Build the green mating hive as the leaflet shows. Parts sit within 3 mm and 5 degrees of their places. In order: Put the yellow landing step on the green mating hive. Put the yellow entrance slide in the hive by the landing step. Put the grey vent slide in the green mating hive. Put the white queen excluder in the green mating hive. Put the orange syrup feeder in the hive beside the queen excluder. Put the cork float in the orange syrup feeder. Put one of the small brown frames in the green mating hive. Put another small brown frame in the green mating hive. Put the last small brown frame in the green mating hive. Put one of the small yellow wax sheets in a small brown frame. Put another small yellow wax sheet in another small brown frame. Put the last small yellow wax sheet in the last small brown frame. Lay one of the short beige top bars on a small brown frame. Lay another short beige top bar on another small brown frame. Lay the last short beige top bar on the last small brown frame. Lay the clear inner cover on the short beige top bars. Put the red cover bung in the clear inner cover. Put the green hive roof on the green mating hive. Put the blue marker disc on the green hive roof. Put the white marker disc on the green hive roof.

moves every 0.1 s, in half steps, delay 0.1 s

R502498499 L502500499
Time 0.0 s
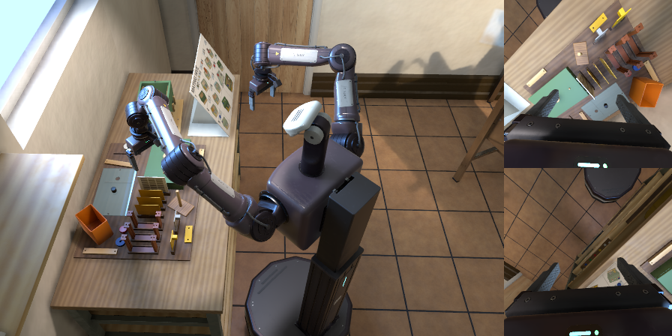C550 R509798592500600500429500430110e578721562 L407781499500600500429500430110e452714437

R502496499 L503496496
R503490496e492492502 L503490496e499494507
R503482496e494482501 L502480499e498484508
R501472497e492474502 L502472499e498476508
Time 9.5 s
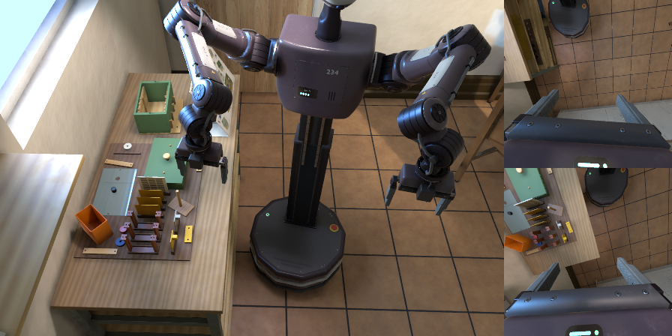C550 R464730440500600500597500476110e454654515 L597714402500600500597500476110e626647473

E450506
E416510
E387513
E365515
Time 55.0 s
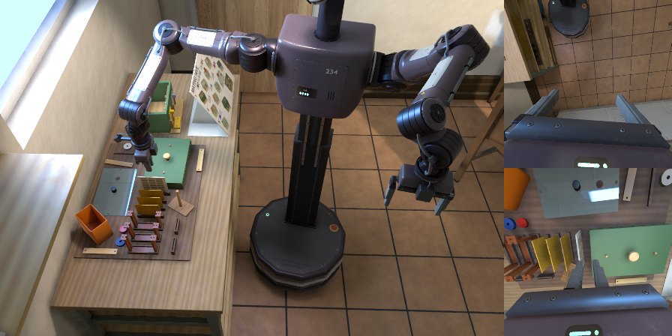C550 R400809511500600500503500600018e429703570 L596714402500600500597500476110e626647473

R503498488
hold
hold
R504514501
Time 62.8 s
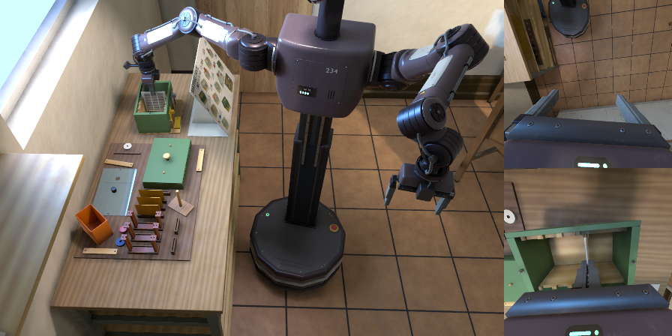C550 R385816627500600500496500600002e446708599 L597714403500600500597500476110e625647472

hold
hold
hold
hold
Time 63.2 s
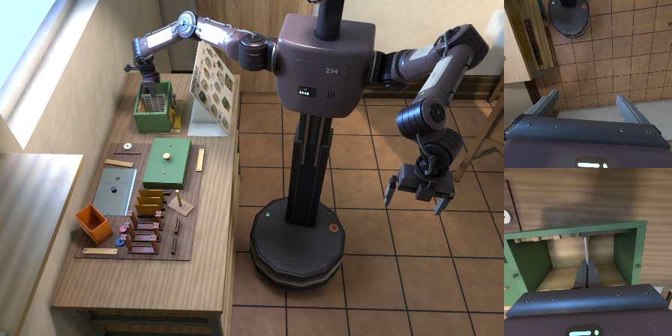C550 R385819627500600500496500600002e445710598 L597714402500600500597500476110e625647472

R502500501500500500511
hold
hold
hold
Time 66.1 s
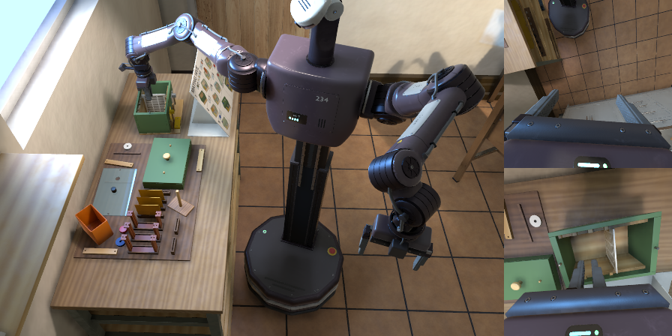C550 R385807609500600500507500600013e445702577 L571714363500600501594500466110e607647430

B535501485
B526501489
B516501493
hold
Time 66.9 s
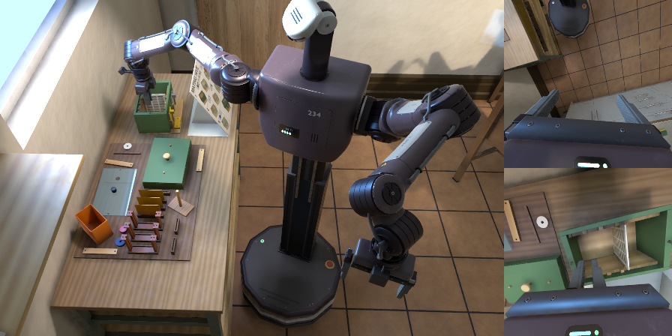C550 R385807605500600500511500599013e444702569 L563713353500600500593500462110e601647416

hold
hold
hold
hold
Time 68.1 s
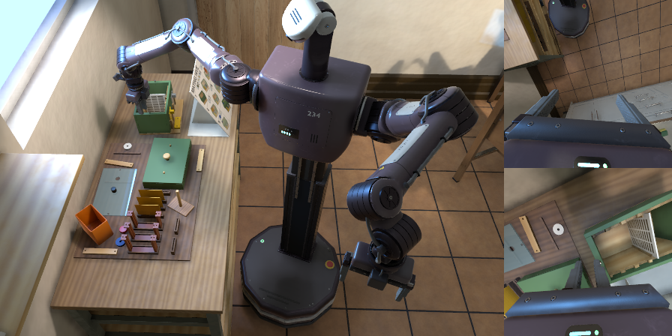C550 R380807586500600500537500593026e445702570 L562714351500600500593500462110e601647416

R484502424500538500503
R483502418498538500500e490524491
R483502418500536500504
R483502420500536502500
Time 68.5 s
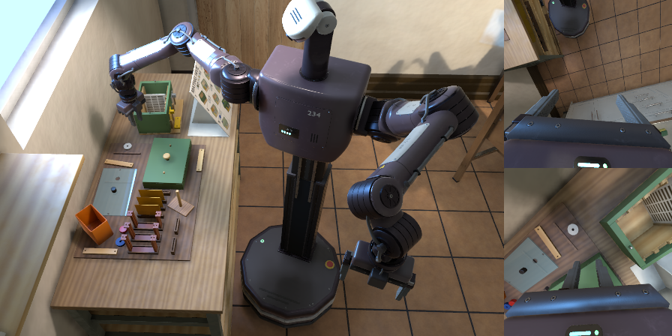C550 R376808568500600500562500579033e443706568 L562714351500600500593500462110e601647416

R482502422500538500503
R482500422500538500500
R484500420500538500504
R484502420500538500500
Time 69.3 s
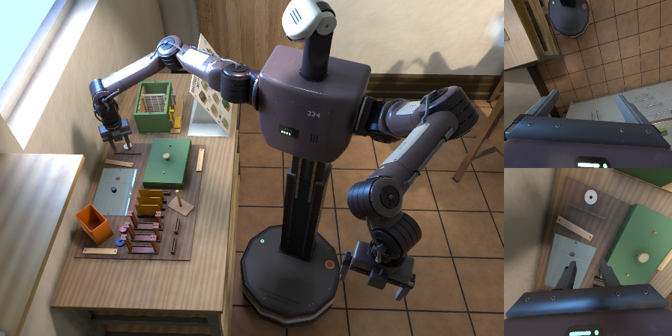C550 R367809533500600500594500533047e430710556 L562714351500600500593500462110e601647416

R484500422500538500504e459486447
R484500420500538500500e457484440
R482500420500536500503e460484435
R482502422500536500500e463484431
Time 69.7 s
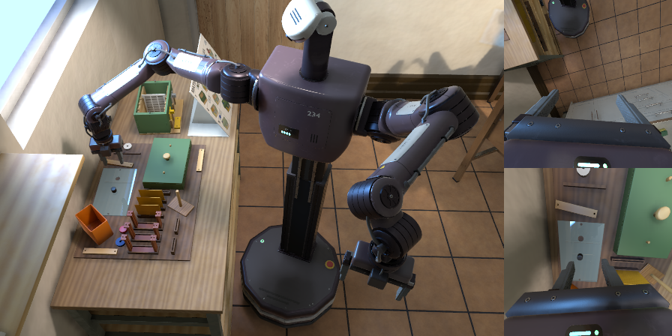C550 R363810515500600500600500505054e422707544 L562714351500600500593500462110e601647416

R482502422500538502504e466488430
R484502420500538500500
R484500420498538500503
R484500420500536500500
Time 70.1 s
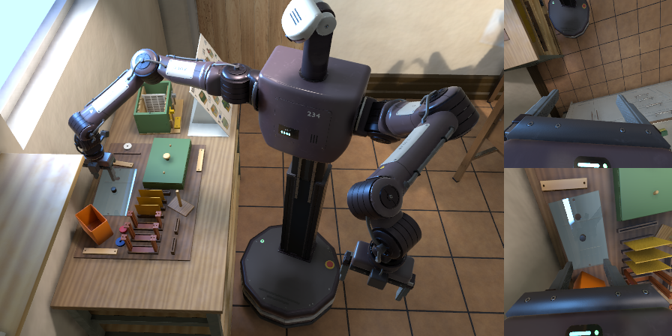C550 R358811497501600500597499477061e416705529 L562714351500600500593500462110e601647416

R484500420500536502504
R482500420500538502500
R484500424500538500503
R484500428500534500500
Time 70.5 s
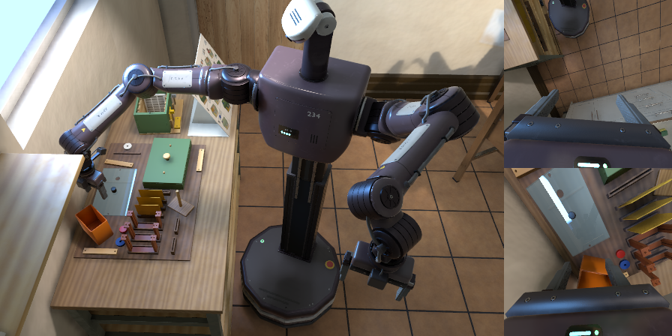C550 R354811479501600500587500451068e413707512 L562714351500600500593500462110e601647416

R487500437500530500500
R491500451500524502500
R496500464500516502500
R498498475500512500500
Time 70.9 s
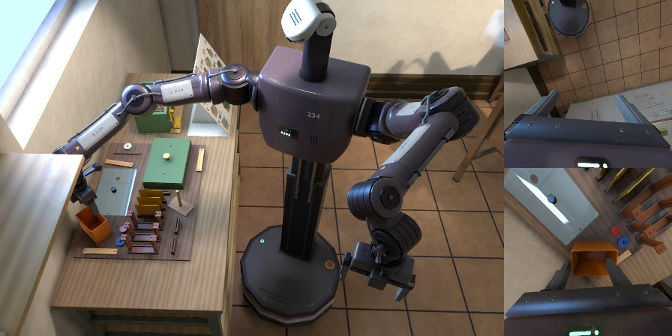C550 R351812468500600500576500435068e414712498 L562714351500600500593500462110e601647416

R498496481500510500503
R500496490500506502500
hold
hold
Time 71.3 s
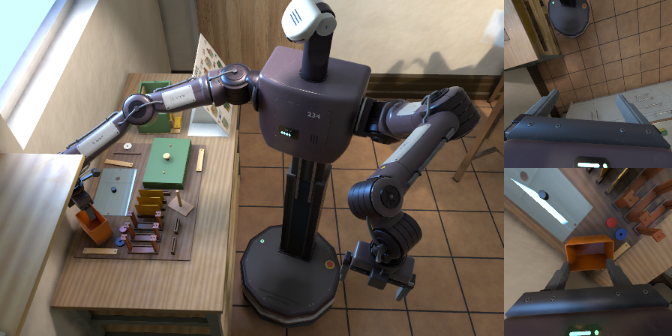C550 R350812464500600500573500432071e415714492 L562714351500600500593500462110e601647416

hold
hold
hold
hold
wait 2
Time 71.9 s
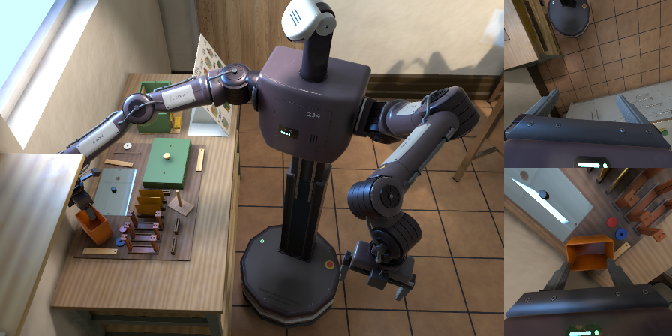C550 R350812464500600500573500432071e415714493 L562714351500600500593500462110e601647416

R507496504
hold
R507496504
hold
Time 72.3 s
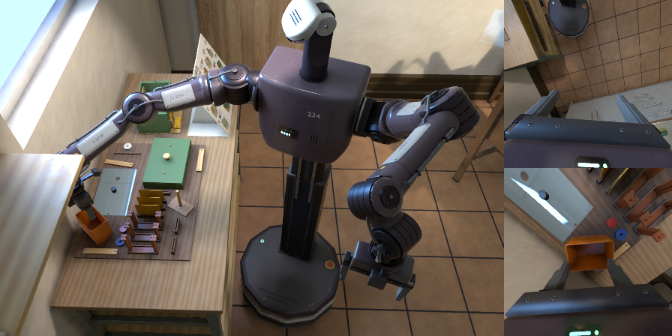C550 R350812465500600500573500432071e415713493 L562714351500600500593500462110e601647416

hold
R509516498
R514536495
R511542497
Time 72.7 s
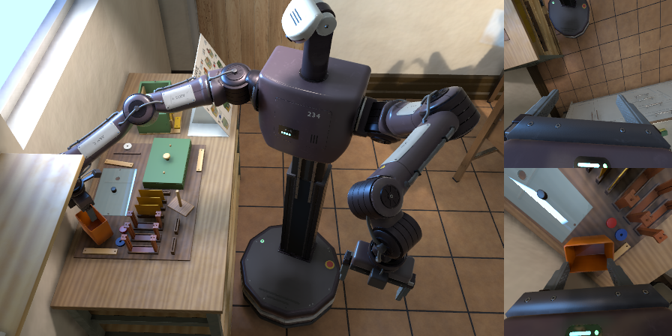C550 R351816464500600500573500432071e416716492 L562714351500600500593500462110e601647416

R506538499
R506534501500500500500
R508528502500500500514
R507516504500500500500
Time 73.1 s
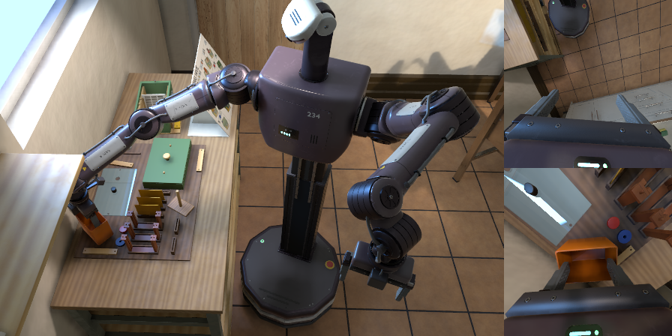C550 R351824463500600500573500432071e419722487 L562714351500600500593500462110e601647416

hold
hold
hold
hold
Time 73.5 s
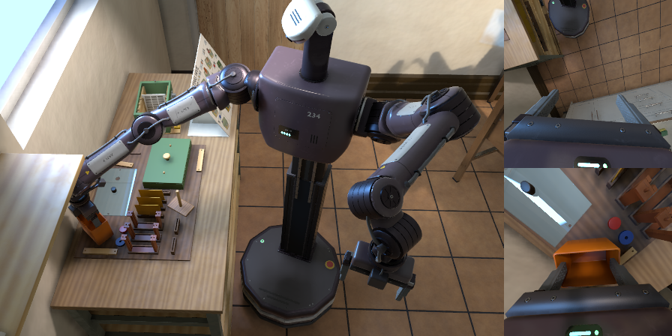C550 R351826464501600500573500432082e420726485 L562714351500600500593500462110e601647416

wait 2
R505474503
R504450507
R505426520
R510412535
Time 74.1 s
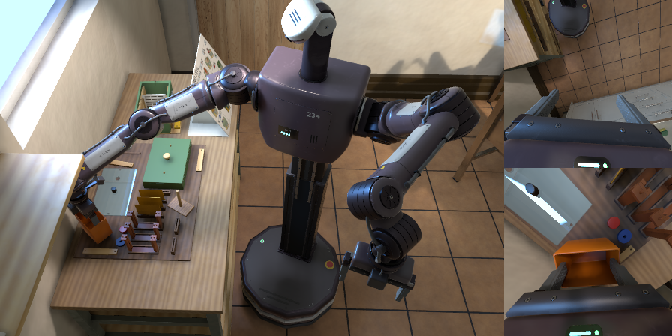C550 R351821464500600500573500432082e418721488 L562714351500600500593500462110e601647416

R510406552
R511412558
R509420556
R507430547
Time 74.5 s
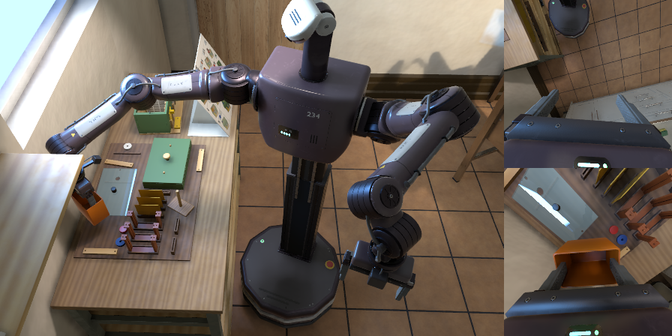C550 R351800475500600500573500432082e413705512 L562714351500600500593500462110e601647416

R506444536
R505456530
R505468522
R505480514
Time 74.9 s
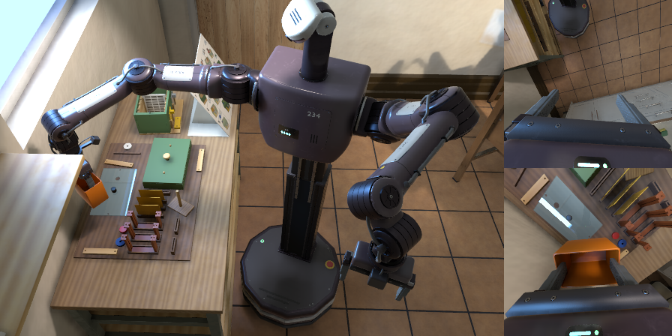C550 R352789483500600500573500432082e414703520 L562714351500600500593500462110e601647416

R504488507
hold
hold
hold
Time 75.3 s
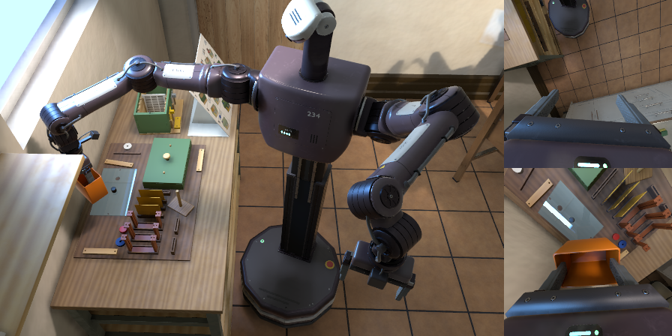C550 R352787484500600500573500432082e414702521 L562714351500600500593500462110e601647416

hold
hold
R504498501
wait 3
R504496501
B499500500
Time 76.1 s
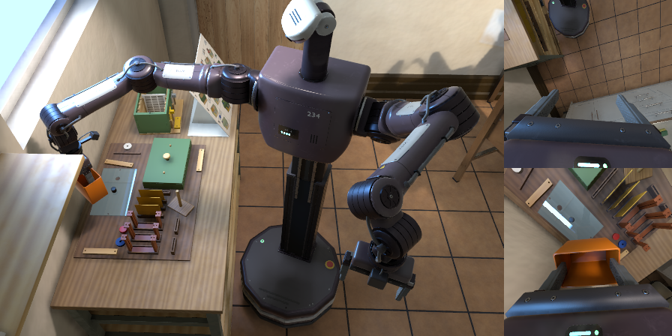C550 R352787484500600500573500432082e414702520 L562714351500600500593500462110e601647416

B498499500
R503496503 B497499500
B496498500
B495498500
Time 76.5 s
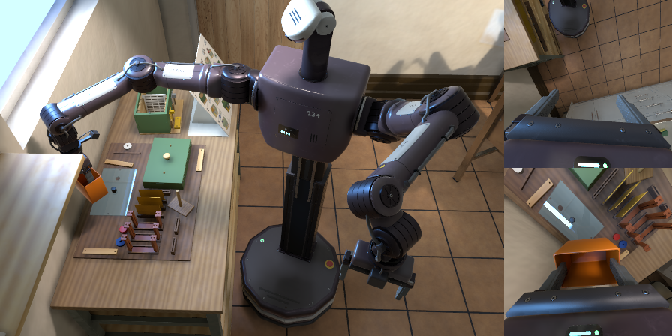C550 R352787484500600500573500432082e414702521 L562714352500600500593500462110e601647417

B494498500
B493498500
B492497500
B492497500
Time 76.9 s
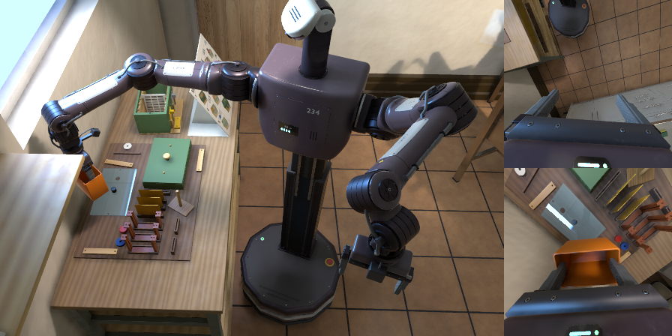C550 R352787488500600500573500432082e414702525 L562714355500600500593500462110e601647421

B491497500
B491496500
B490496500
B490496500
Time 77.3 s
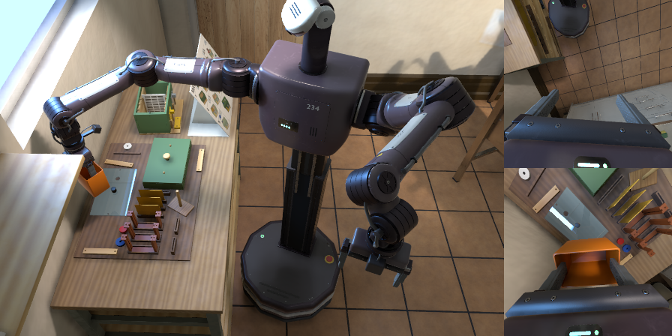C550 R352787492500600500573500432082e414702529 L562714360500600500593500462110e601647425

B490497500
B491497500
B491496500
B490496500
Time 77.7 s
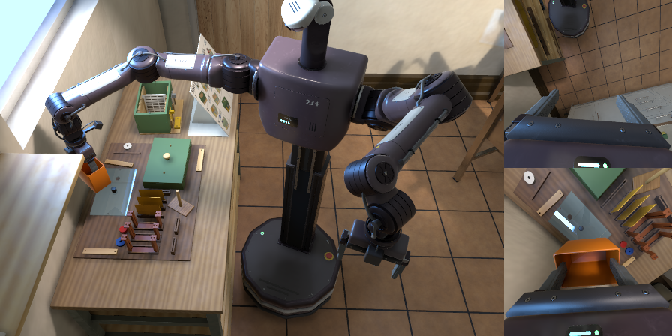C550 R352787496500600500573500432082e414702532 L562714364500600500593500462110e602647428

B491497500
B491497500
B492497500
B492497500
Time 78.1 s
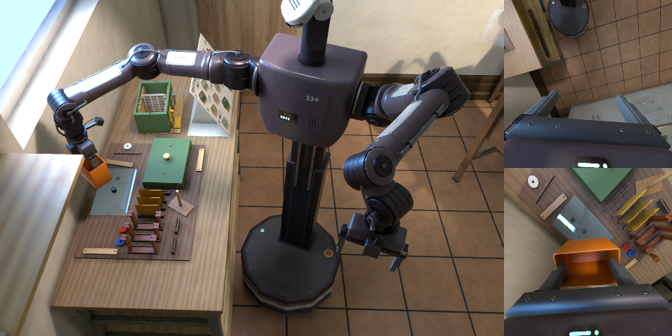C550 R352787501500600500573500432082e414702537 L562714368500600500593500462110e602647433

B494497500
B494498500
B495498500
B496499500
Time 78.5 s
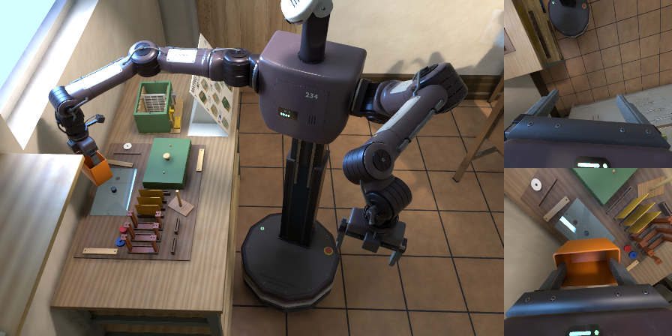C550 R352787504501600500573500432082e414702540 L562714371500600500593500462110e602647437

B497499500
hold
hold
B500500500
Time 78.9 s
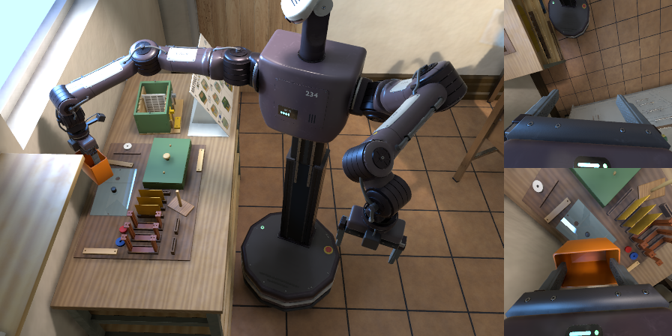C550 R352787505500600500573500432082e414702541 L562714372500600500593500462110e602647437

B499499500
B497499500
B496499500
B495498500
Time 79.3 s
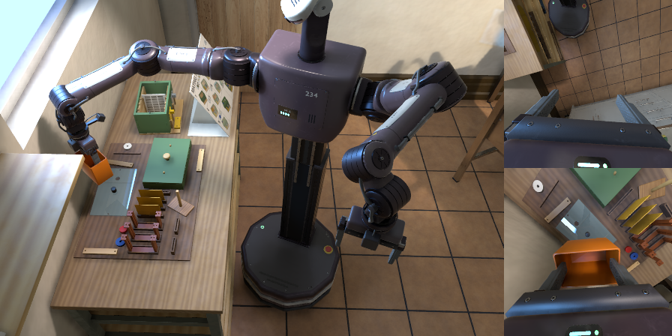C550 R352788506501600500573500432082e414702542 L562714373500600500593500462110e602647439

B494498500
B493498500
B493497500
B493497500
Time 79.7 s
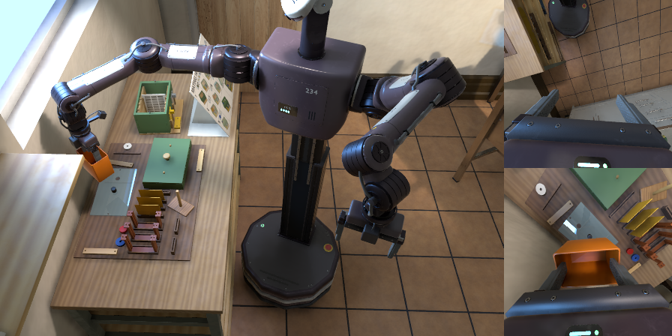C550 R352787509500600500573500432082e414702545 L563714376500600500593500462110e602647442

B492497500
B491497500
B490496500
B490496500
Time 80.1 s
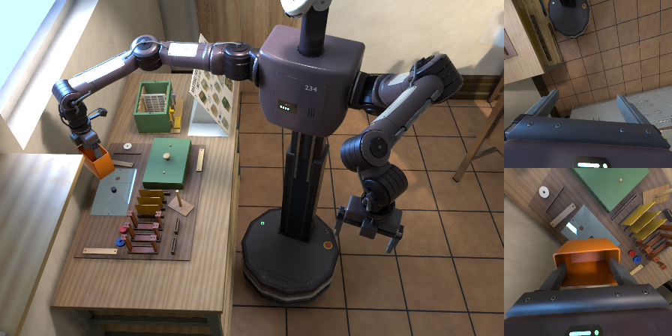C550 R352787513500600500573500432082e415702550 L563714380500600500593500462110e602647446

B490496499
B490497499
B490497500
B491496501
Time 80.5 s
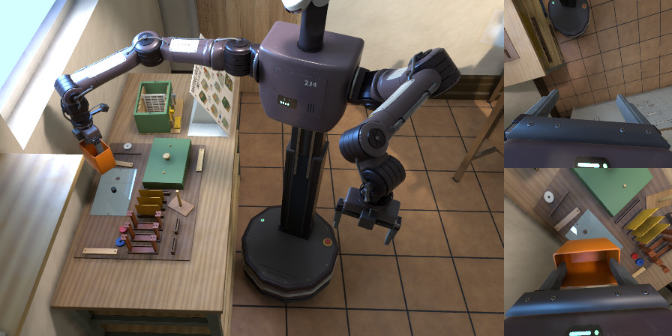C550 R352787518501600500573500432082e415702554 L563714385500600500593500462110e602647450

B491496500
B492497500
B492497500
B493497500
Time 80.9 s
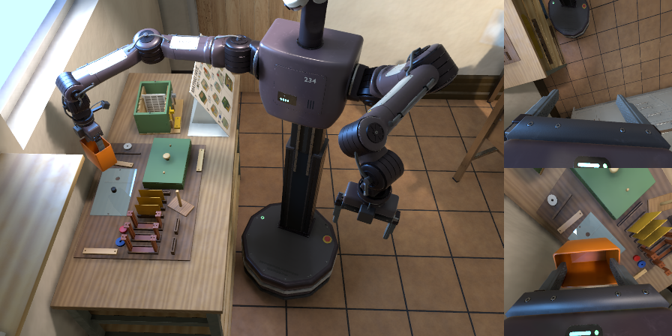C550 R352787522500600500573500432082e415702558 L563714389500600500593500462110e602647454

B493498500
B494498500
B495498500
B496499500
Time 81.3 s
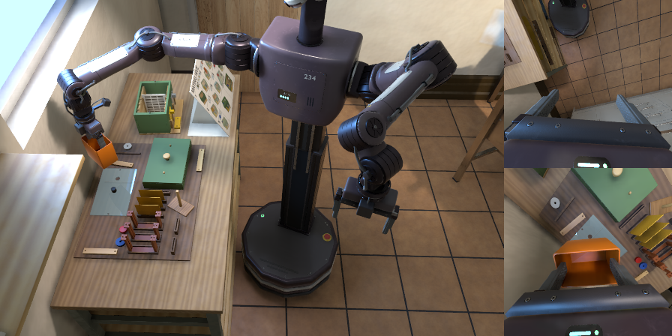C550 R353787524500600500573500432082e415702561 L563714392500600500593500462110e602647457

B497499500
hold
hold
B499500500
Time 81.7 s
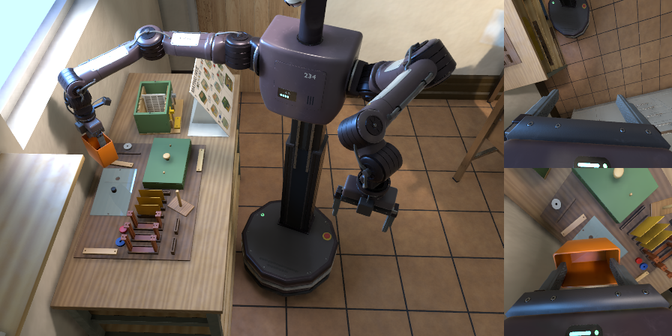C550 R353787526500600500573500432082e415702562 L563714393500600500593500462110e602647458

B498499500
B497499500
B496498500
B494498500
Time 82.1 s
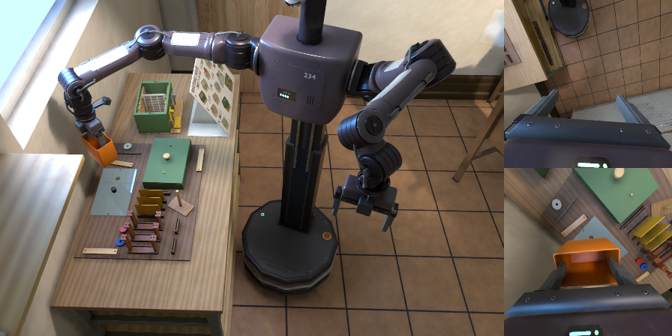C550 R353787527500600500573500432082e415702563 L563714394500600500593500462110e602647459

B493497500
B492497500
B491497500
B491497500
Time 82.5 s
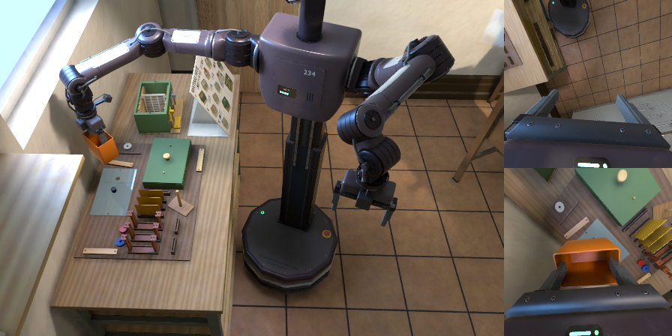C550 R353787530501600500573500432082e415702567 L563714398500600500593500462110e603647463

B491497500
B491497500
B490496500
B490496500
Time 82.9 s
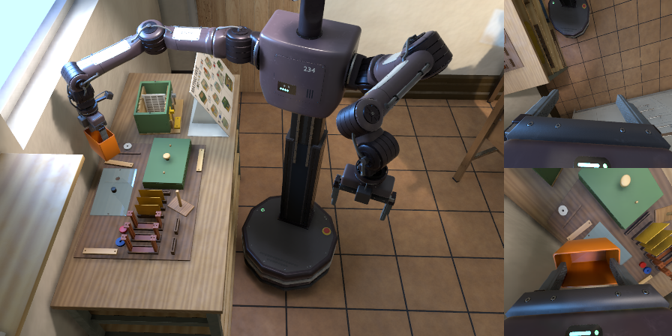C550 R353787535500600500573500432082e415702571 L563714402500600500593500462110e603647467

B491496500
B491497500
B492497500
B493498500
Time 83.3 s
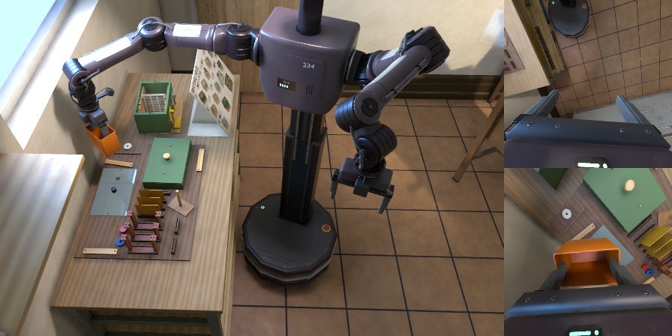C550 R353787539501600500573500432082e415702576 L563714406500600500593500462110e603647472

B494498500
B495498500
B496498500
B497499500
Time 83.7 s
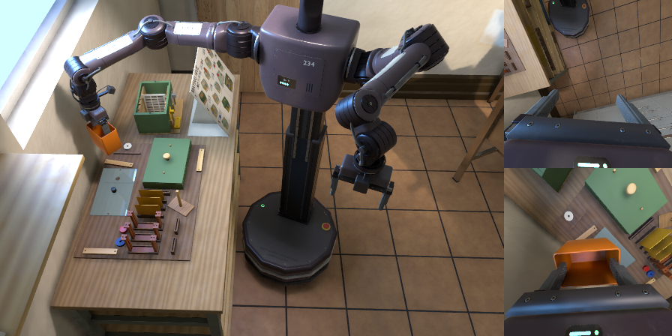C550 R353787541500600500573500432082e415702577 L563714408500600500593500462110e603647473

hold
hold
hold
R511494521500496500500
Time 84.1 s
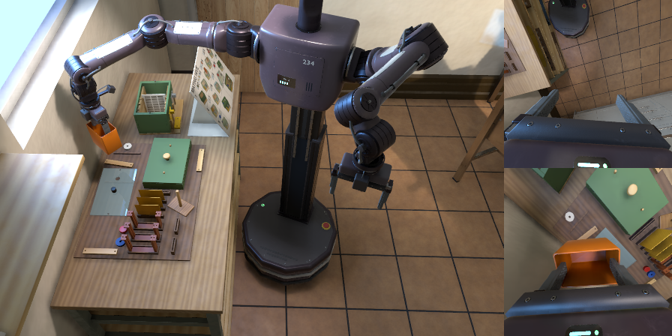C550 R353787542500600500573500432082e415702578 L563714409500600500593500462110e603647474

R518492545500492500500
R525494566500486500500
R529496577500482500500
R534498590500478500500
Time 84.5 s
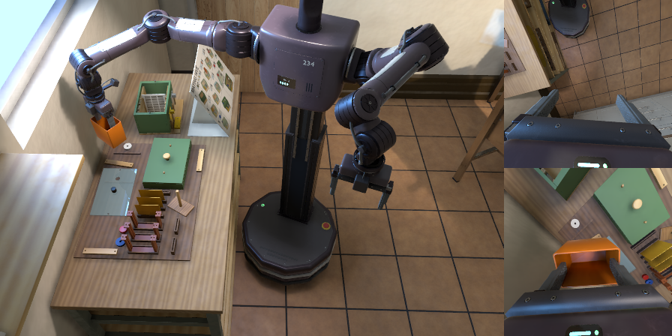C550 R357787552500600500578500438082e417703587 L563714409500600500593500462110e603647474

R537500595500476500500
R538502600500476500500e539496575
R538502600500476500500e539476567 Le493502496
R536500599500476500500e541462559
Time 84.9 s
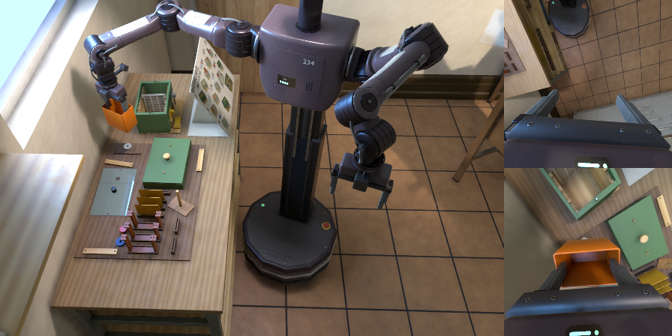C550 R365788576500600500589500455082e428702609 L563714409500600500593500462110e603647474

R535500601500476500500e542452549
R535500601500478500500e538448538
R535500601500476500500
R536500599500476500500
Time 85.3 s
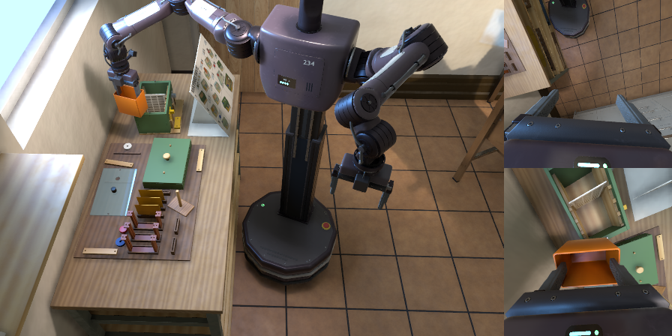C550 R371788595500600501595500470082e435694618 L563714409500600500593500462110e602648474

R537502602500478500500
R537502602500478500500
R536500599500476500500
R532500590500478500500
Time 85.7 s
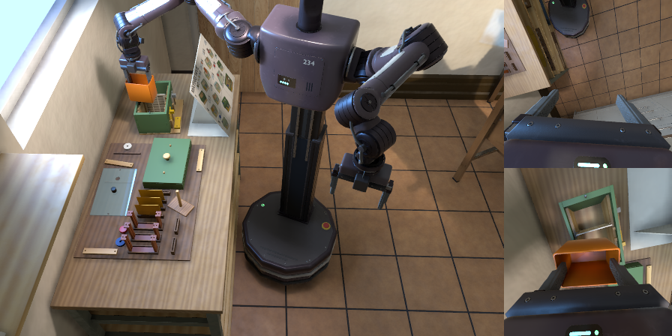C550 R378789617500600500599500487082e445688625 L563714409500600500593500462110e602647474

R530500581500482500500
R524500563500486500500e518496511
R519500548500488500500e514502510
R514500534502492500500e505498503
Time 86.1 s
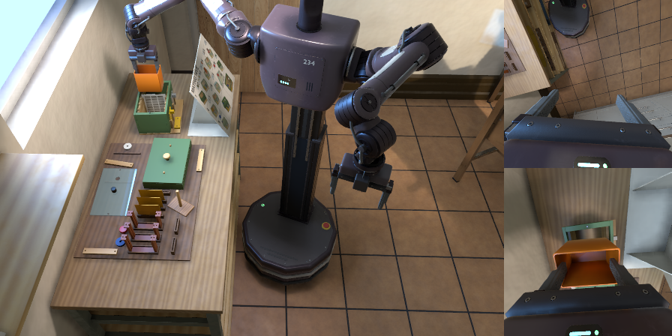C550 R383790633500600500600500500082e450686628 L563714409500600500593500462110e602647474

R508498525502496500500e502496500
R507498514500498500500
hold
hold
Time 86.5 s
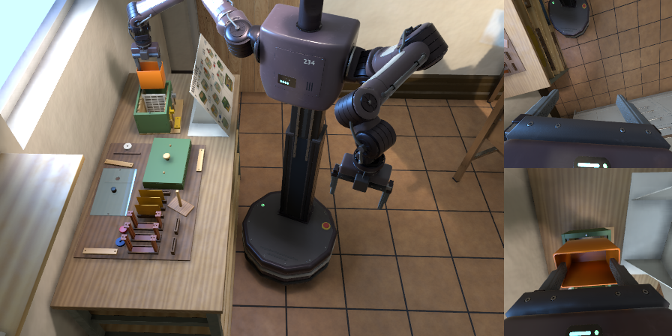C550 R385790637500600500600500504082e451685629 L563714409500600500593500462110e602647474

hold
R502510500
R502524500
R502530500
R500528500
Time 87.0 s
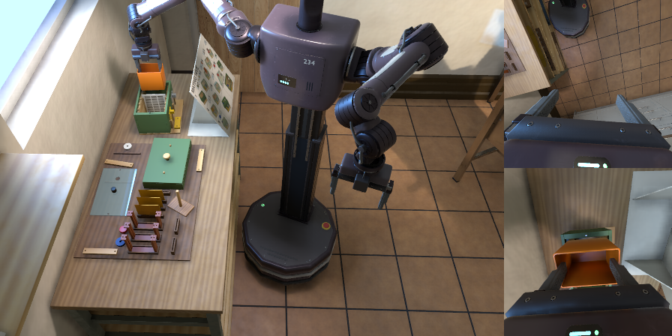C550 R385793637500600500600500504082e450687629 L563714409500600500593500462110e602647474

R502524500
R504520501
R504516501
R504514501
